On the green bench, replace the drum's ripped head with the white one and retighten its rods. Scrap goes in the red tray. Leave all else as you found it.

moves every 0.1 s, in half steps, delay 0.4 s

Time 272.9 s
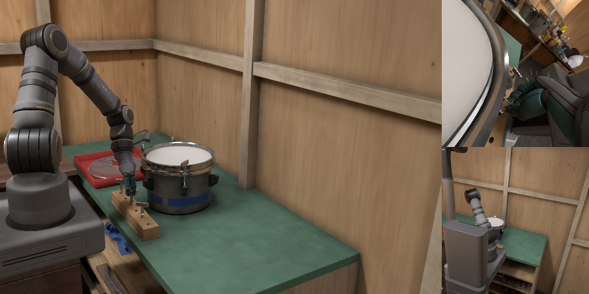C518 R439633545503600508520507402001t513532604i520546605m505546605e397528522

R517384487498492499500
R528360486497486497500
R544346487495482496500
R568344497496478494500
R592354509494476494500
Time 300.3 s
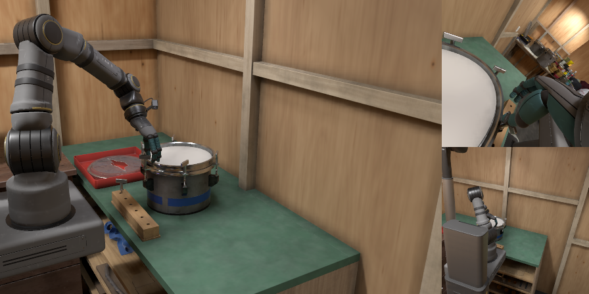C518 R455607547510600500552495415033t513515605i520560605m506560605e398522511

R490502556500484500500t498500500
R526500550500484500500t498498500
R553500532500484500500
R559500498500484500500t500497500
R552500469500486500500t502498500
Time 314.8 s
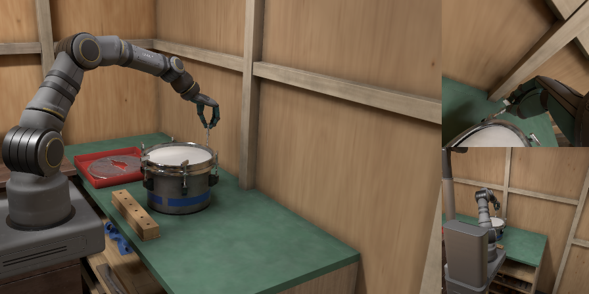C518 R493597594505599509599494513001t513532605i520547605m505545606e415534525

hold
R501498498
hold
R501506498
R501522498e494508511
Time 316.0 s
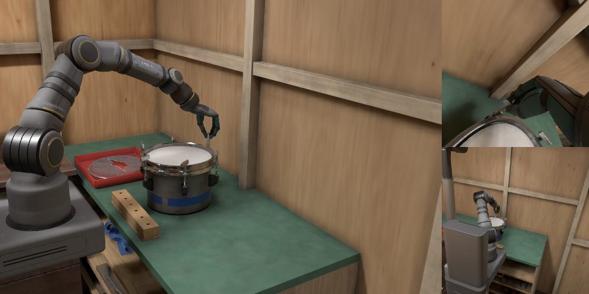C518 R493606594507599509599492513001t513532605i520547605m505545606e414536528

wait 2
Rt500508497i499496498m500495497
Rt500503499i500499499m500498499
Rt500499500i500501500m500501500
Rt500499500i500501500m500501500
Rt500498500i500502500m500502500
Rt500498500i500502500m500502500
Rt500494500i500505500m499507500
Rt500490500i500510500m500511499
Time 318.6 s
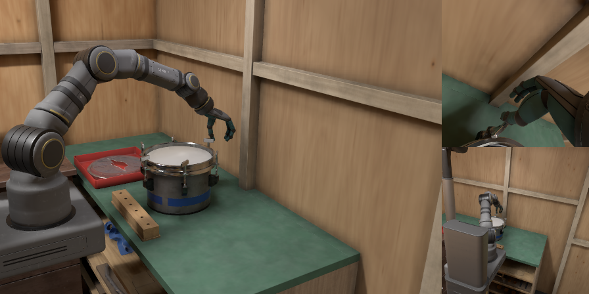C518 R503607595503599510597495525029t514518605i520560605m505561605e424539527

R487500555500486500500t500497500
R521500551500486500500t501497500
R546500534500484500500t502498500
R556500497500484500500t503501500
R548500467502484501500
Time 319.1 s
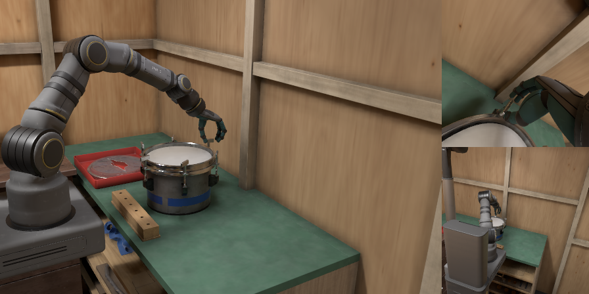C518 R495608596502600510593495535029t510519604i520560605m505561605e421535525

R519500447502486501500t501504500
R489500444502486501500
R459500466500484500500t497501501
R443500494500484500500
R451500528500484500500t498498501
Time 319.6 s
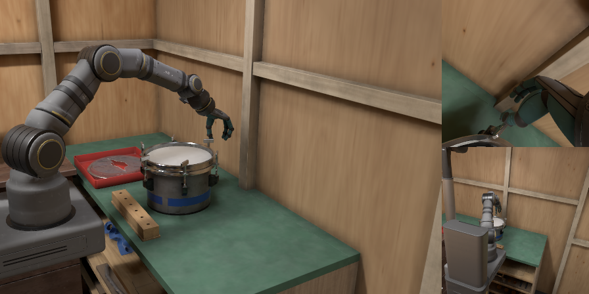C518 R502608597501599510589495545030t516518604i520560605m505561605e429538523

R473500552500486500500
R507500555500486500500t500498500
R536500543500484500500t502499500
R553500511500484500500
R553500479502484501500t502502499
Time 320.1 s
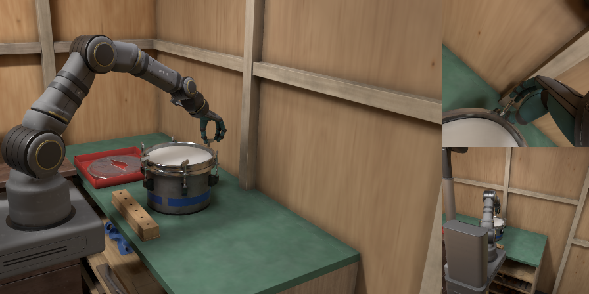C518 R494608596500599510584495554029t510519605i520560605m505561605e426534520

R530498453502486501500t501503499
R502498442502486501500t499503499
R469500454500484500500
R448500479500484500500t497499500
R446500516500484500500t498498500
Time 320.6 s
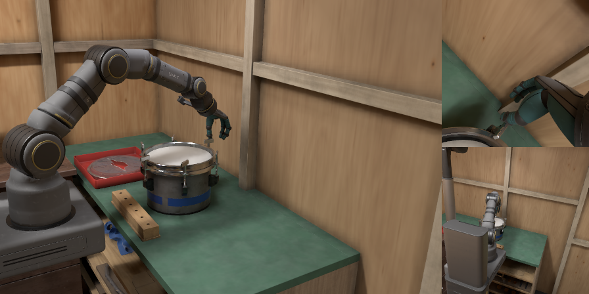C518 R501608599499599510578495563029t515518604i520560605m505561605e434539519

R461500544500484500500t499497500
R494500557500484500500t500497501
R523500552500484500500t502498501
R549500524500486500500
R555500493500486500500t502503500
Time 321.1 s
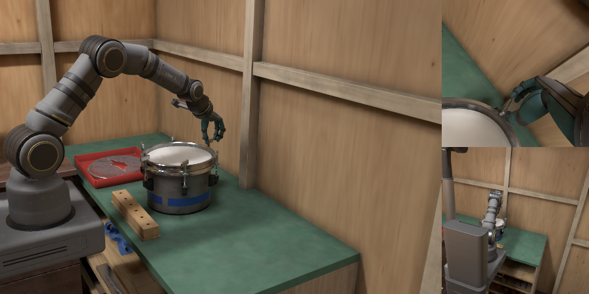C518 R494608596498599510571494570029t510519604i520560605m505561605e433534514

R540500460502486501500
R514500444502486501500t499504499
R479500447500484500500
R452500468500484500500t498499500
R444500503500484500500t498497500
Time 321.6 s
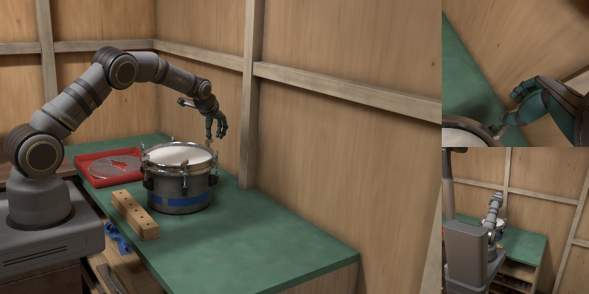C518 R500608601496600509563495577030t515518605i520560605m505561605e440541516

R452500533500484500500
R481500553500484500500t500497501
R509500556500484500500t502498501
R536500533500486500500
R549500505500486500500t502503500
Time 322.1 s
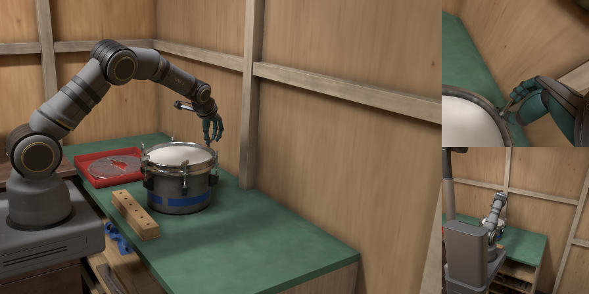C518 R493608596496599509554494584029t510519604i520560605m505561605e440536509

R542500488t501504499
Rt499504499
R513500492t497503499
Rt496500500
Rt495499500
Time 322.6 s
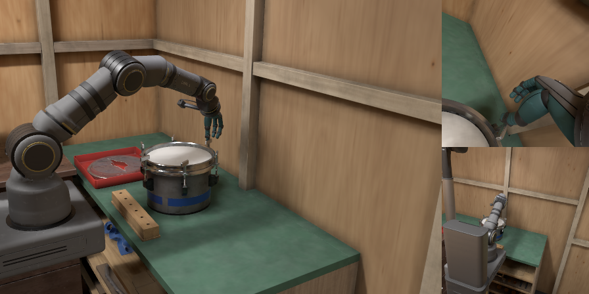C518 R498608602495600508546495589031t516517605i520560605m505561605e445544513

hold
R501492498t497499500
R498478499t498508499i499495499m500496499
R492468493t500521494i499489498m500490497
R480470479500498500500t503531486i498483495m500484494
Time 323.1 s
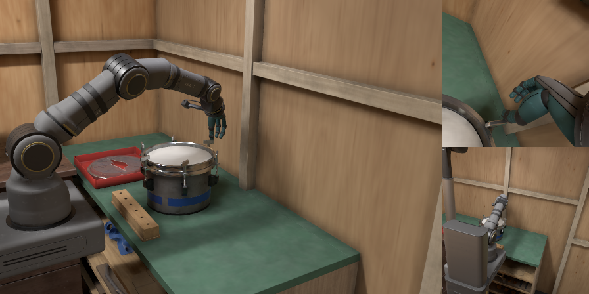C518 R499608602495599509545495589027t515521604i520560605m505561605e446545513

R470480463500496500500t499492502i500503501m501502501
R462494454
R467508460499496502500i501508502
R479522474
R492528487t500501500
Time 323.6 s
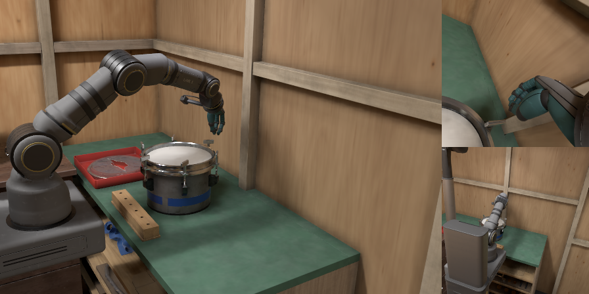C518 R496604600495600509545495589000t514541598i519550603m505549602e444540510

R497528495t501513497i500495499m499496499
R501520498500508500500t500503500i500498500m500499500
R500510500500524500500t500501500i500500501
R499504502500540500500t502513495i499494498m500494498
R499500502500548500500t504528487i498486495m499487495
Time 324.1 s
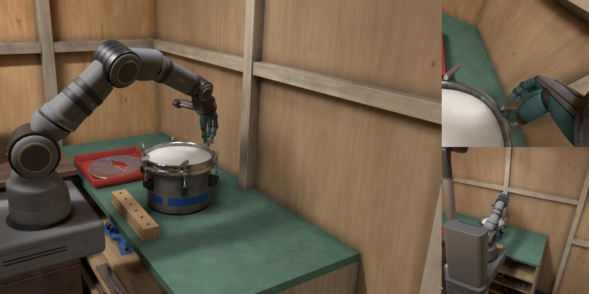C518 R492608595494599508543495590018t513526604i520557605m506557605e443537506

R501498503500552500500t505530484i498485494m499486494
R503496503501552498500t504521490i499493498m499490496
R505494504501554498500t503515494i500499500m500492497
R505494504501554498500t503511496i500502501m500495498
R505496504501548498500t503507498i501504502m500497499
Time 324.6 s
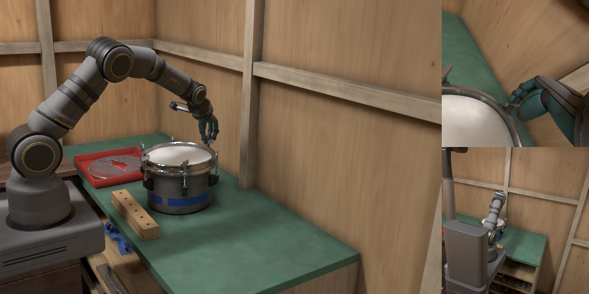C518 R492610594496600509563496578003t512533602i518545602m505552603e436534511

R505496504501538498500t504503500i501505502m499498500
R506496502501528498500t504502500i501505502m499499500
R504498501500522500500t505501500i500504501
R504498501500518500500m500499500
R502500501500518500500t505501500i500502500m500499500
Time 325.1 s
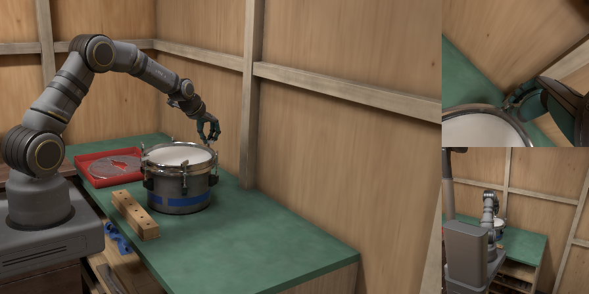C518 R492609595499599510585495553009t510530603i519549604m506554604e424533520

R502500501500524500500t505501500m499500500
R502500501501534498500t505501500i501502500
R502500501501538498500t505500500
R502498501501534498500t505502500m500499499
R502500501500528500500t507506499i500498500m500497499
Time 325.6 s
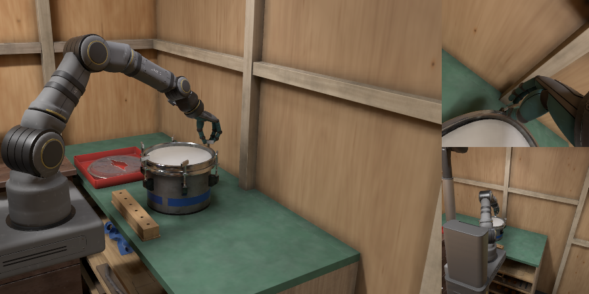C518 R492609595501599510591495541014t509527604i519553605m506555605e420534524

R502500501500522500500t508510497i499496499m499495498
R502500501500520500500t509512497i499495499m499494498
R502498501500518500500t509510497i499497499
R502498501500524500500i500499500
R504498501500534500500t509508498i500501500
